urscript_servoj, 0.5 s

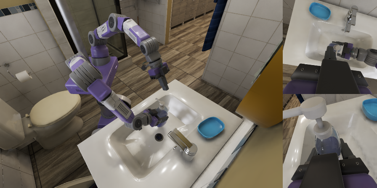R joints 47 49 7 92 67 45 -146, 529 -341 28, 65 58 -50, 66 -75 0, 61. L joints -41 67 7 51 -28 47 13, 538 -299 213, 38 -36 -85, -67 -74 1, 0. Torso joints 203. Camera 492 -807 701, -11 68 -72, 99 9 -7
servoj([0.8224, 0.8628, 0.1143, 1.6110, 1.1716, 0.7884, -2.5497]) # right
rq_move(89) # right
servoj([-0.7213, 1.1754, 0.1245, 0.8821, -0.4801, 0.8201, 0.2284]) # left
rq_move(255) # left
set_torso([0.203])

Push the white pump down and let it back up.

servoj([0.7669, 0.9747, 0.1452, 1.5370, 1.1987, 0.7184, -2.5647]) # right
rq_move(116) # right
servoj([-0.7070, 1.3339, 0.1171, 0.7544, -0.4845, 0.7735, 0.2033]) # left
